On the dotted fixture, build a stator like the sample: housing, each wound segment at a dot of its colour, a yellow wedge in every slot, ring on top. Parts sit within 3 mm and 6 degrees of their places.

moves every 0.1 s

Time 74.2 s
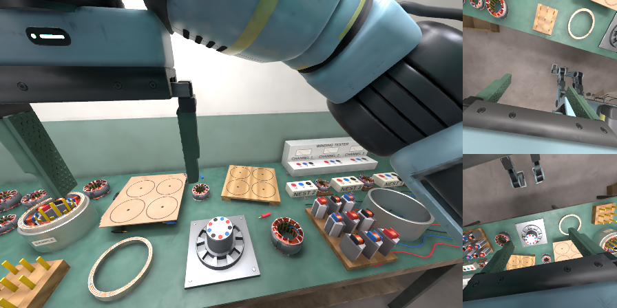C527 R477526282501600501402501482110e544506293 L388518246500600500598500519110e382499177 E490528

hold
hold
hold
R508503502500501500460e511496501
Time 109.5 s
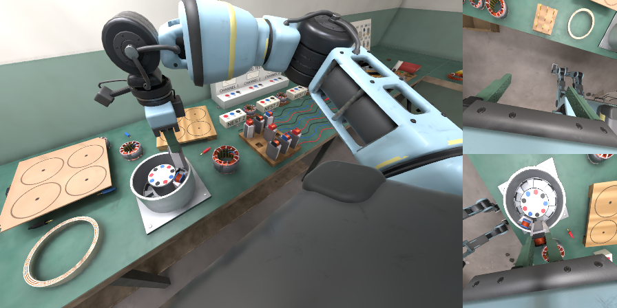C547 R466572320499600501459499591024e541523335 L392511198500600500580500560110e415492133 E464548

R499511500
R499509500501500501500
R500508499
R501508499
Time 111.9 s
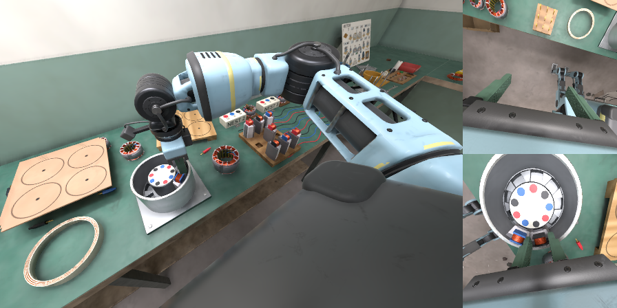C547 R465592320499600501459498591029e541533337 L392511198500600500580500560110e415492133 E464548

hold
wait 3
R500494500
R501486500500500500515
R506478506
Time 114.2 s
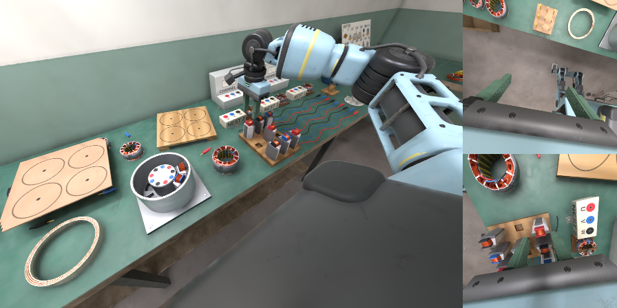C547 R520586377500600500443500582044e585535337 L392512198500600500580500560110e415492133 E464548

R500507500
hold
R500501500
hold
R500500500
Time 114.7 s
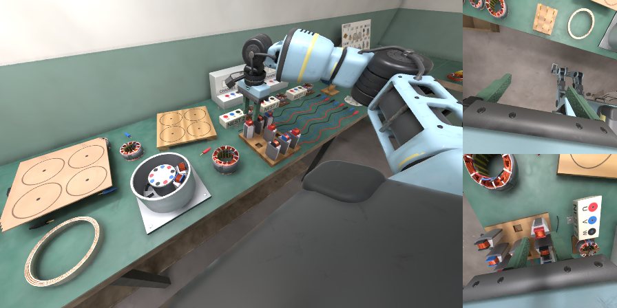C547 R520588378500600500443500582044e585536337 L392512198500600500580500560110e415492133 E464548

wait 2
R500505500
R500510500
R501514500
R501514500
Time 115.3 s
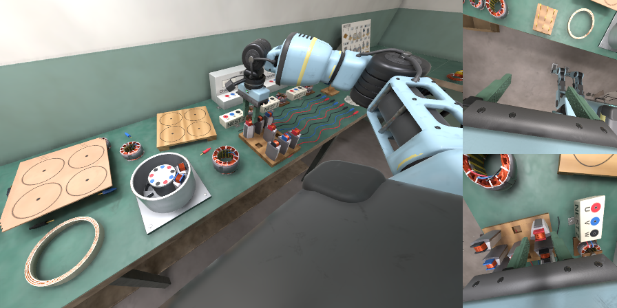C547 R520591378500600500443500582044e585537337 L392512198500600500580500560110e415492133 E464548

R500512500
R500510500500501500460
R500506500500501500460
R500502500500500500463
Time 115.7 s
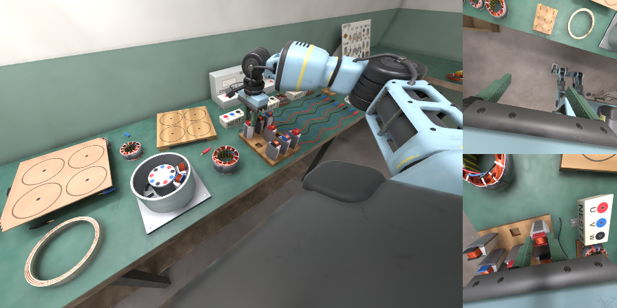C547 R520596378500600500444500583024e585539337 L392512198500600500580500560110e415492133 E464548

hold
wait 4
R500498500
R500492500
R500482500
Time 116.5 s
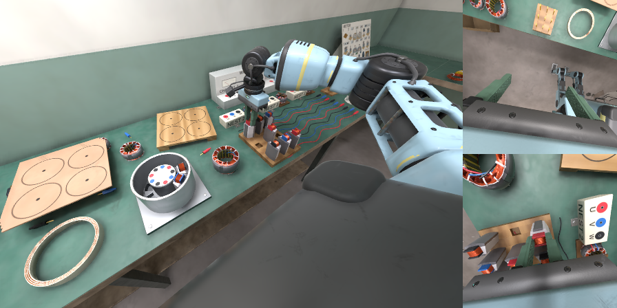C547 R520594377500600500443500583024e585539336 L392512198500600499580501560110e415492133 E464548

R499470500
R499460499
R499450500
R497446498500499500500e493479499
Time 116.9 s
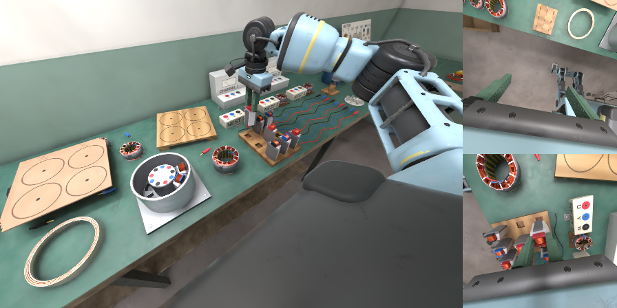C547 R520576377500600500443500582024e584534336 L392512198500600499580501560110e415492133 E464548

R482457485500496500500e488481500
R466473472500492500500e481485502
R456488466500490500500e476489503
R454495464500489500500
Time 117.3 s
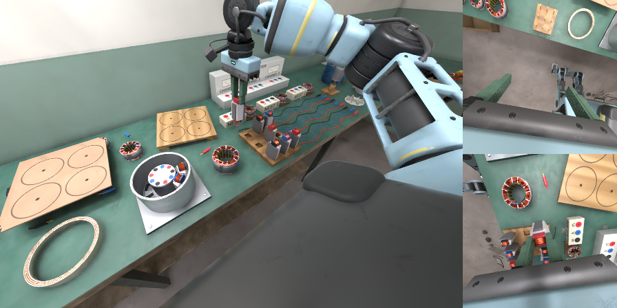C547 R505566365500600500434500575024e577526337 L392511198500600499580501560110e415492133 E464548

R454499463500489500500
R454498462500489501500
R454499462500489500500
R454499463500489500500
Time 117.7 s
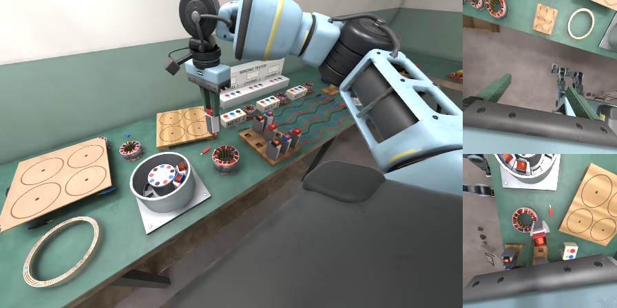C547 R485566349500600500422500562024e562525338 L392511198500600499580501560110e415492133 E464548

R454498463500489500500e460492496
R455498463500489500500
R459498466500490500500
R464499471500491501500
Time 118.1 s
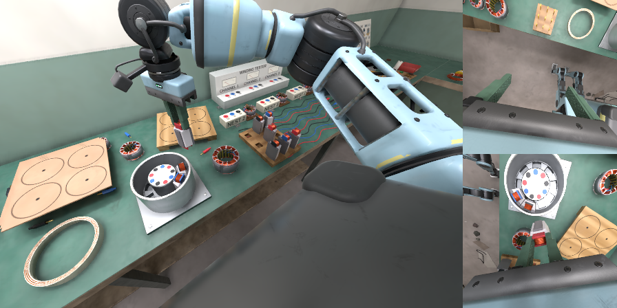C547 R466566334500600500413500549024e544523336 L392511198500600499580501560110e415492133 E464548

R473500479500493501500
R482502485500495500500
R491506491
R496509496500499500500
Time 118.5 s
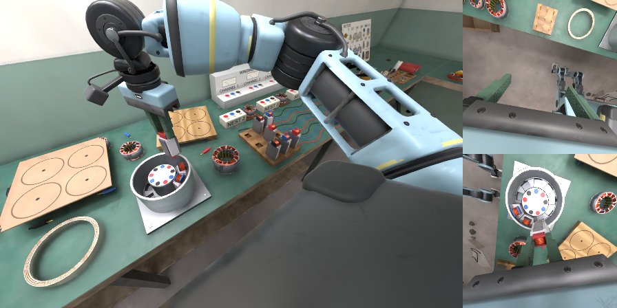C547 R459569328500600500410500544024e535523334 L392511198500600499580500560110e415492133 E464548

R499507499
R499503499
R500500500
hold
hold
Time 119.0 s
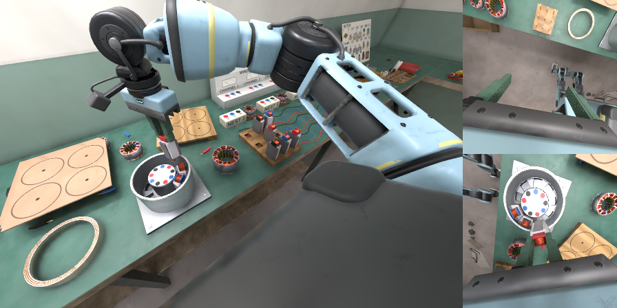C547 R459570328500600500410500543024e535525334 L392511198500600500580500560110e415492133 E464548

hold
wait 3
R500503499
R500509499
R500511500499500501500
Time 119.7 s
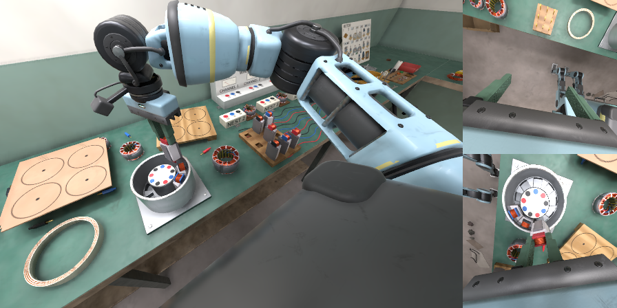C547 R459574328500600500410500543024e535526334 L392511198500600500580500560110e415492133 E464548

R500510500
R500509500
R500509499
R500509500
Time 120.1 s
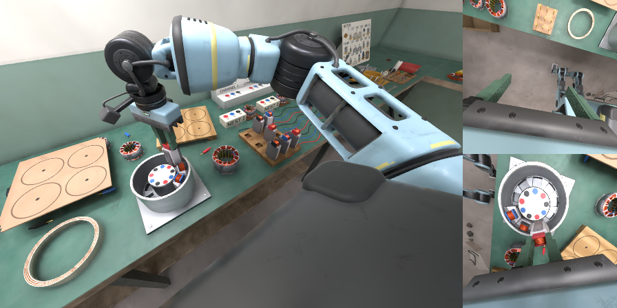C547 R458578328499600499410500543024e535529335 L392511198500600500580500560110e415492133 E464548

R500511500e500501500
R501516499
R501519499
R501519500
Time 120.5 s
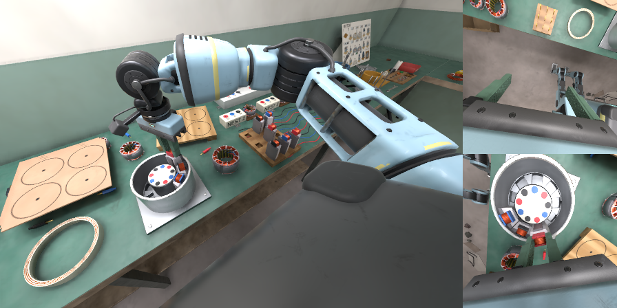C547 R459587328499600499410500543024e536531335 L392511198500600500580500560110e415492133 E464548

R500515500
R500511499
R500508499
R500506500
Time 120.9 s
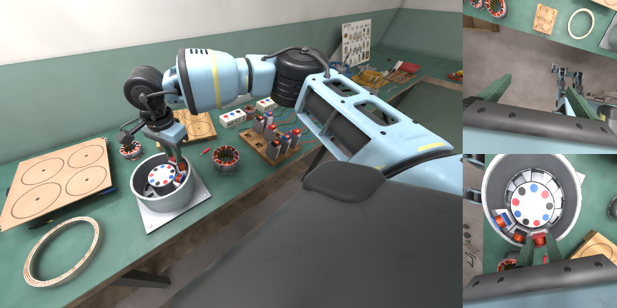C547 R459592328499600499410500543024e536535336 L392511198500600500580500560110e415492133 E464548

R500504500
hold
hold
R500498500
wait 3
R500500500500500500510
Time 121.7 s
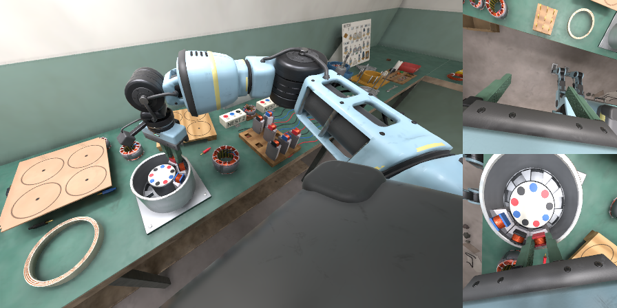C547 R459593328499600499410500543024e535535336 L392511198500600500580500560110e415492133 E464548

R500500500500500500505
hold
hold
hold
hold
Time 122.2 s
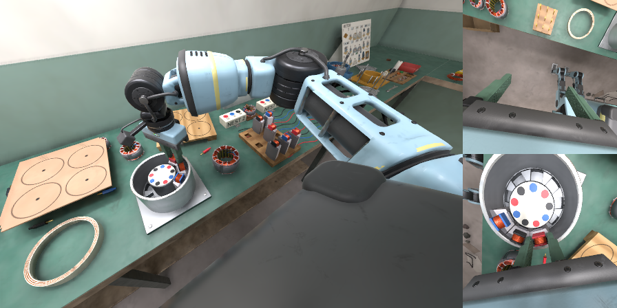C547 R458593328499600499410500543029e535535336 L392511198500600500580500560110e415492133 E464548

R500497500
R500490499
R503482502500501500515
R511475508500502500500
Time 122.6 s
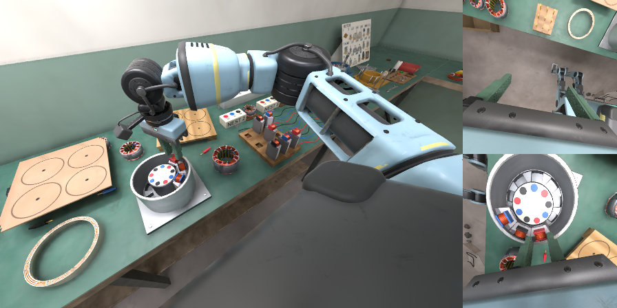C547 R460587329499600499410500544035e536533336 L392511198500600500580500560110e415492133 E464548

R522475517500504500500
R536485528500506500500
R545495536500508499500
R549500538500509499500
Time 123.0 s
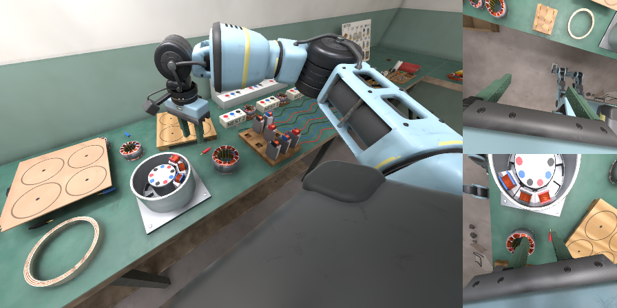C547 R476581341500600500415500553044e550531339 L392511198500600500580500560110e415492133 E464548

R549500538500509500500e546501504
R549500538500508500500e544499499
R549500538500508500500
R549501538500509499500
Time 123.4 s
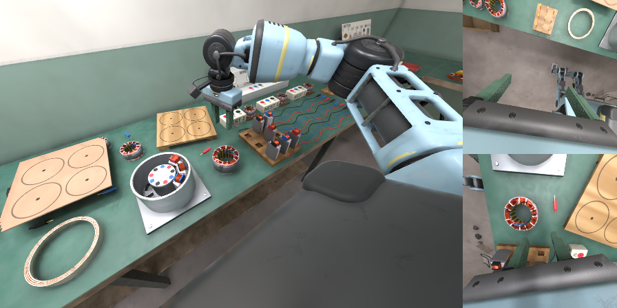C547 R498582358499600499423500564044e570532339 L392512198500600500580500560110e415492133 E464548

R549500539501509499500
R549500538501508499500
R549500537500509500500
R549500538500509500500
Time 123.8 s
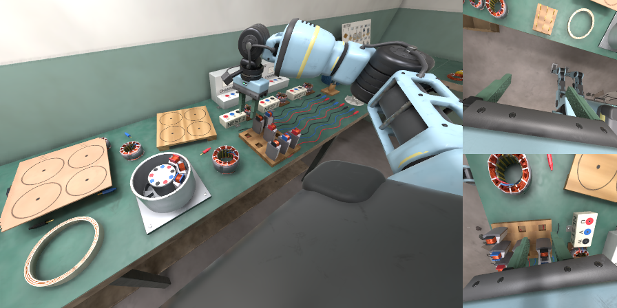C547 R519582375499600500432500574044e584534337 L392511198500600500580500560110e415492133 E464548

R548500537500508499500e519500494
R545500535500508499500e514499496
R540501531501507500500e510501497
R531504523501505500500e507503499
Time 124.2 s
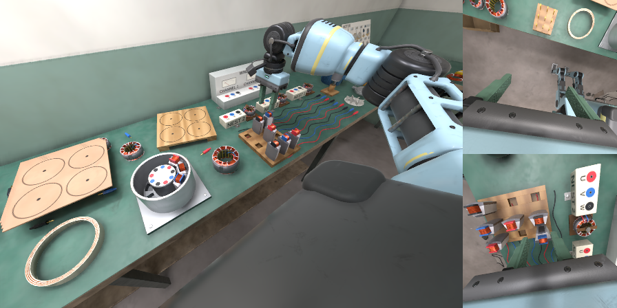C547 R538583389499600500441500581044e591535335 L392512198500600500580500560110e415493133 E464548

R521506516501504500500e503503500
R511511509e502504500
R505513504e501502501
R502509501e501501500
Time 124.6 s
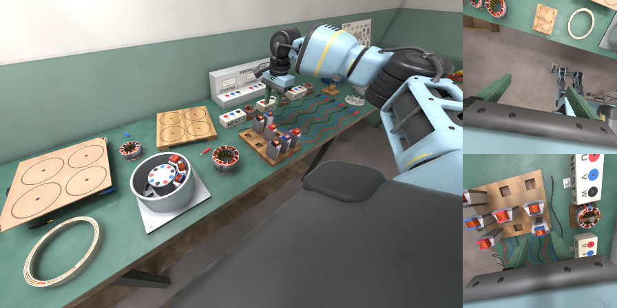C547 R542587393500600500443500582044e592536334 L392511198500600500580500560110e415492133 E464548

R500504500
hold
hold
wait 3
R499505500
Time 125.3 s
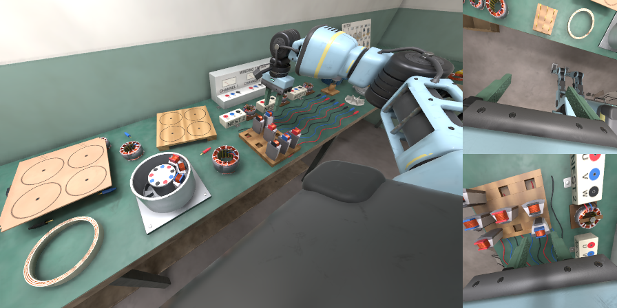C547 R542587393500600500443499582044e592536334 L392511198500600500580500560110e415492133 E464548

R499510501
R500513501
R500513500
R500512500
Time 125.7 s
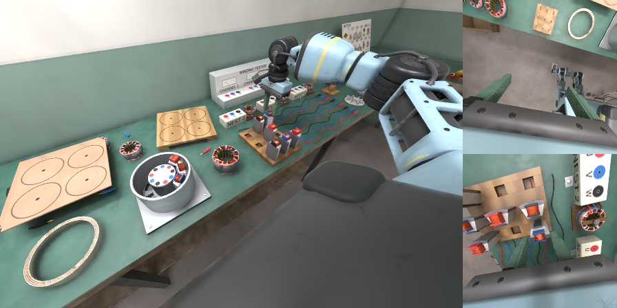C547 R542592393500600500443499582044e592538334 L392511198500600500580500560110e415492133 E464548

R500510500500501500460
R500506500500501500460
R500502500500500500460
R500500500500500500473
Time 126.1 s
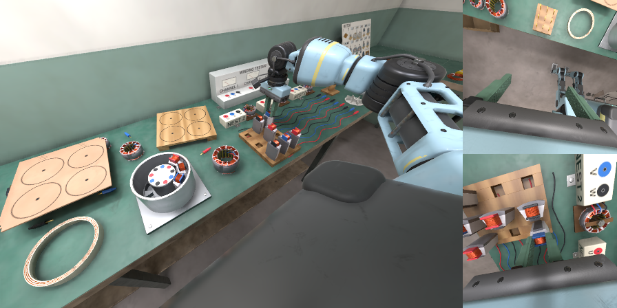C547 R542595393500600500443500582024e592539334 L392511198500600500580500560110e415492133 E464548

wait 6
R500498500
R500491500
R500481500
R499468500
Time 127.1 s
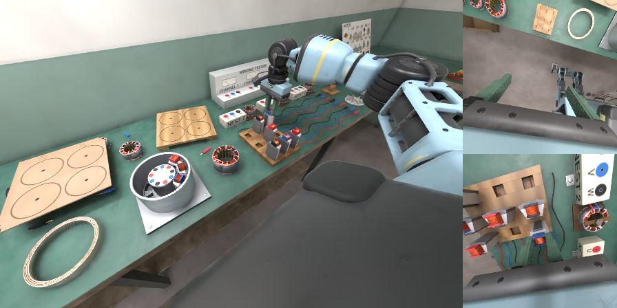C547 R542592393500600500444500583024e592538334 L392511198500600499580501560110e415492133 E464548

R499457499
R497447498500499500500
R493444496500497500500
R477459484500491500500
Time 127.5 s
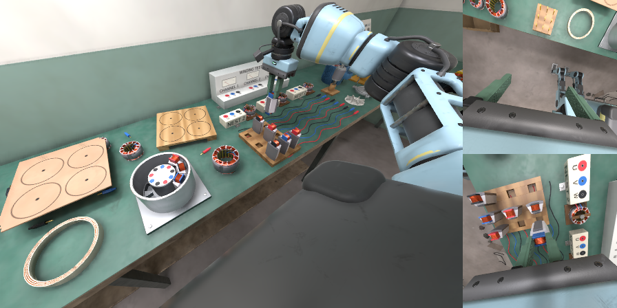C547 R541571392500600500442500581024e589531334 L392511198500600499580501560110e415492133 E464548

R459478472500485500500e488489502
R450491466500482500500e484492504
R448496465500481500500e480494505
R448499465500481500500e477495505
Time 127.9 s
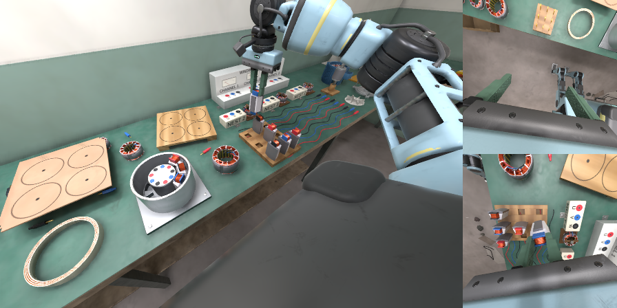C547 R521566379500600500423500564024e583528336 L392511198500600499580501560110e415492133 E464548

R448499465500481500500e474497505
R449498465500481500500e469495505
R448498464499481500500e465495504
R449498464499481500500e464494502
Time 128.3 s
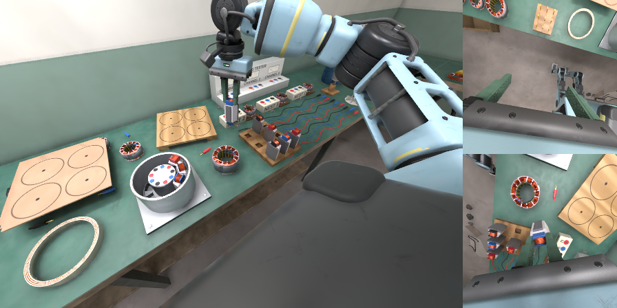C547 R498566363500600500408500539024e569526338 L392511198500600499580501560110e415492133 E464548

R449499465500481500500
R449498465500481501500
R449498465500481501500
R450498465500481500500
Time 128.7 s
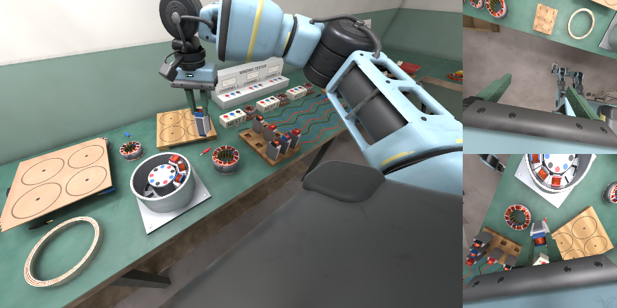C547 R476566348500600500401500511024e551525338 L392512198500600499580501560110e415492133 E464548

R450498466500482500500
R453499468500483500500e457496487
R458499471500484500500e460495485
R468500477500488500500
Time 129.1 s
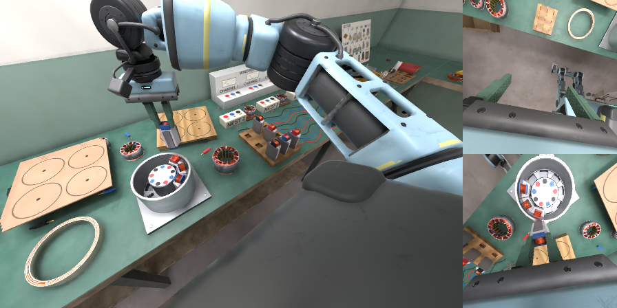C547 R455566334501600500401500484024e531524332 L392512198500600499580501560110e415492133 E464548

R478502484500492501500
R487505492500495501500
R494508496500497500500
R498507498
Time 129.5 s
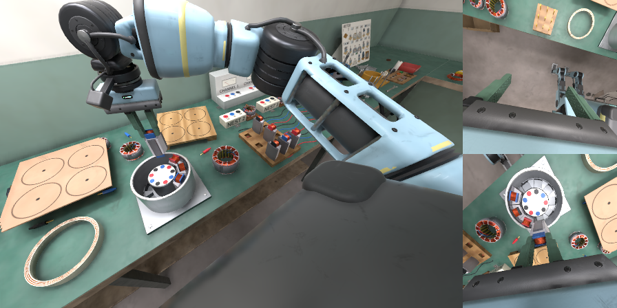C547 R448569329500600500403500475024e524525330 L392512198500600499580501560110e415492133 E464548

R500503499
hold
hold
R500498500
hold
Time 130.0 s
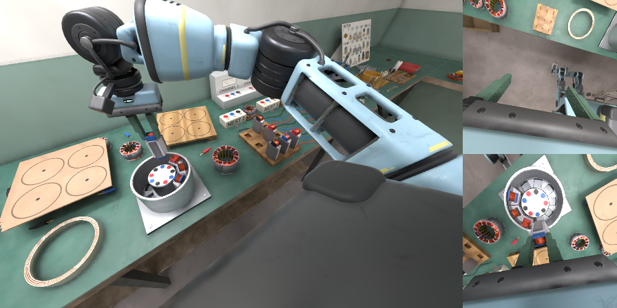C547 R448570329500600500403500475024e524526330 L392512198500600500580500560110e415492133 E464548

hold
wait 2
R500504499
R500509499500500501500
R500511500
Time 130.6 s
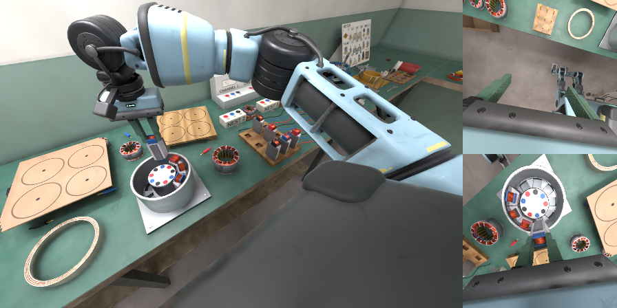C547 R448574329499600500403499475024e525527330 L392512198500600500580500560110e415492133 E464548

R500510500
R500509500
R500508500
R500509500
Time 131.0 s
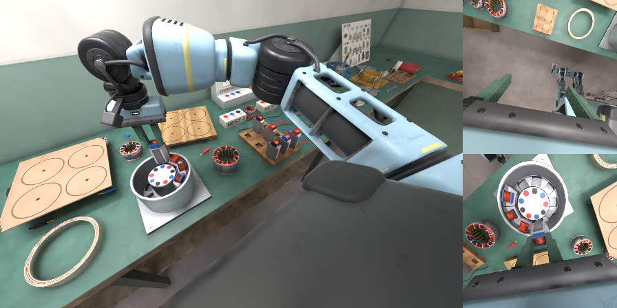C547 R448578329499600500403499475024e525530331 L392512198500600500580500560110e415492133 E464548

R501512499
R501516500
R500519500
R500519500
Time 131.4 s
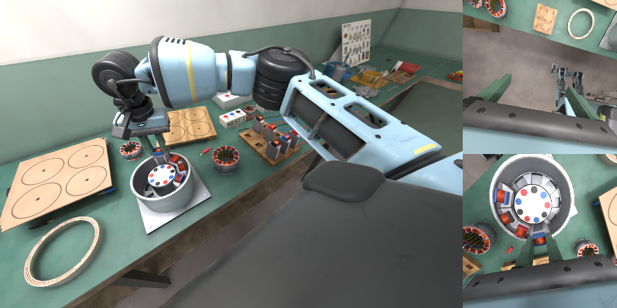C547 R448587329499600500403499475024e525534331 L392512198500600500580500560110e415492133 E464548

R500515500
R501511499
R501508499
R500506500
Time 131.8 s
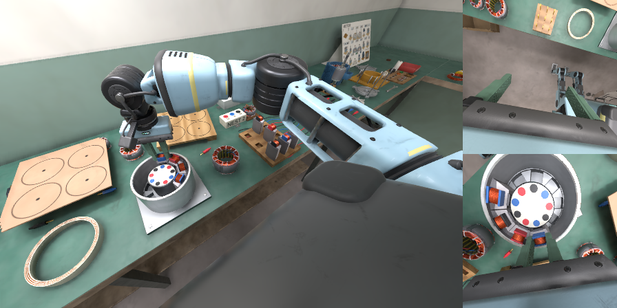C547 R448592329499600500403499475024e525537332 L392512198500600500580500560110e415492133 E464548

R500504500
R500501499
hold
hold
R500498500
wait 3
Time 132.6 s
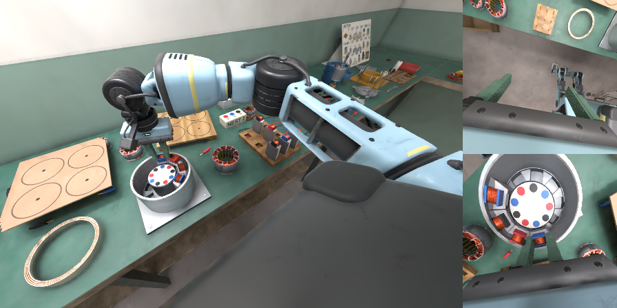C547 R448593329499600500403499475024e525537332 L392512198500600500580500560110e415492133 E464548

R500500500500500500510
R500500500500500500505
hold
hold
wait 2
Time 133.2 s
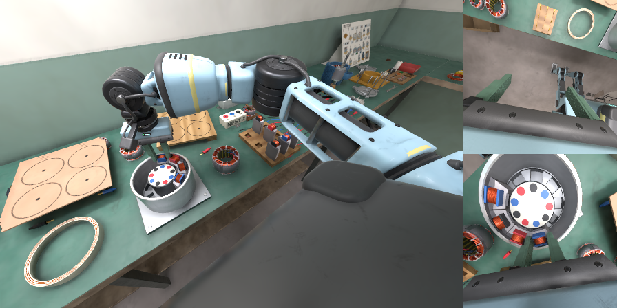C547 R448593329499600500403499475029e525538332 L392512198500600500580500560110e415492133 E464548

R500498500
R500491500
R502482501500501500515
R509475505500504500500
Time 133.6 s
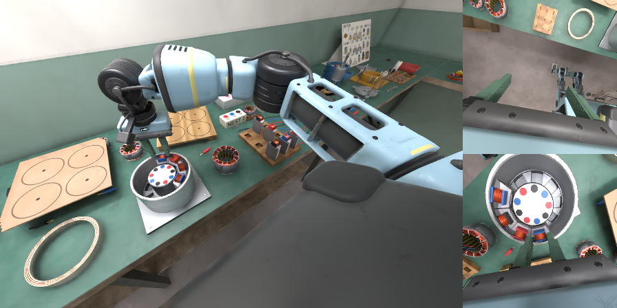C547 R449587329499600500403499477037e526536332 L392512198500600500580500560110e415492133 E464548

R520475513500508500500
R534485523500514500500
R545494531499519500500
R549499534499521500500
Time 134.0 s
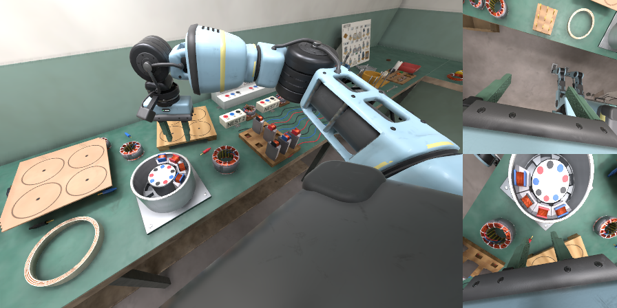C547 R465581340499600499400499500044e539533337 L392512198500600500580500560110e415492133 E464548

R549500534500521499500
R549500533500521499500e544500506
R549500533500521499500e544498503
R550500534500521500500e542499501
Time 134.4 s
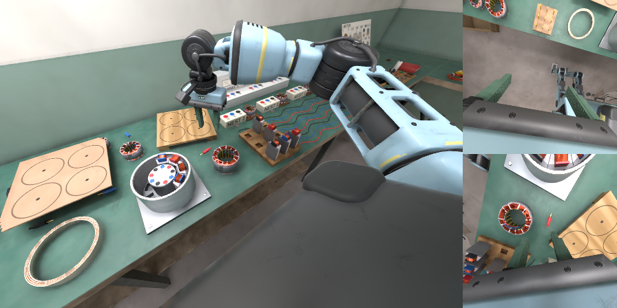C547 R486581355499600500405500532044e559533340 L392511198500600500580500560110e415492133 E464548

R550500534500521500500
R549500534500520499500
R549501534500520499500
R549501534500521500500
